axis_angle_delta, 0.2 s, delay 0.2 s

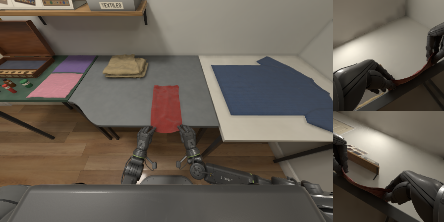R 385 -68 13, 88 34 -34, 36 0 93, 0, tips 13 34 106, 18 44 106, 3 42 106, -11 39 102, -24 40 92. L 380 68 11, 87 -34 -35, -37 1 -93, 0, tips 14 -33 106, 21 -43 106, 1 -41 107, -11 -39 102, -24 -40 91. Base. Head 0 54. Camera 123 -1 528, 58 0 -81, 0 -100 0

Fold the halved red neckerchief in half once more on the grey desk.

right position: 0.9 0.1 1.8; rotation: 0.01 1.00 -0.01 1.9; thumb: 0.2 2.6 -1.2; index: -0.2 -1.5 -0.7; middle: 0.0 -0.7 -0.3; ring: 0.0 0.0 0.0; little: 0.0 0.0 0.0
left position: 0.9 0.0 1.9; rotation: -0.16 0.99 0.00 1.4; thumb: 0.1 -2.6 -1.0; index: -0.4 1.2 -0.5; middle: 0.2 0.9 -0.5; ring: 0.0 -0.1 0.0; little: 0.0 0.0 0.0
base: 0.0 0.0 0.0
